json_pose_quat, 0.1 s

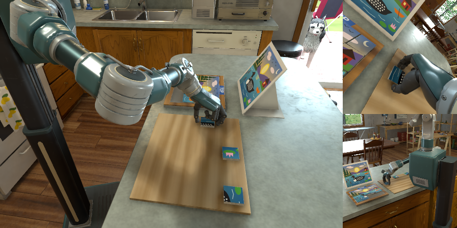R 541 -194 953, -1 -1 -100, 94 -33 0, 58, tips 15 10 125, 24 83 125, 6 83 125, -10 40 66, -21 39 59. Base. Camera 286 -835 1472, 15 80 -58, 98 -20 -2
{"arm": {"position": [0.541, -0.194, 0.953], "rotation": [0.002, 0.816, 0.578, -0.007], "gripper": 0.058, "thumb": [0.015, 0.010, 0.125], "index": [0.024, 0.083, 0.125], "middle": [0.006, 0.083, 0.125], "ring": [-0.010, 0.040, 0.066], "little": [-0.021, 0.039, 0.059]}, "base": [0.000, 0.000, 0.000]}

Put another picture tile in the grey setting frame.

{"arm": {"position": [0.541, -0.194, 0.952], "gripper": 0.055, "thumb": [0.015, 0.012, 0.125], "index": [0.023, 0.081, 0.125], "middle": [0.006, 0.080, 0.125]}}
